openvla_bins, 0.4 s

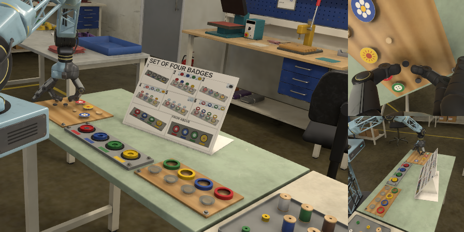R -475 -68 1774, -9 94 34, -99 -4 -16, 22, tips 0 -24 158, 30 125 157, 0 21 160, -30 125 157. Camera 615, 9 -94 -34

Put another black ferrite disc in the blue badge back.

127 138 132 128 128 128 37 128 128 128 128 128 128 128 128 128 128 128 128
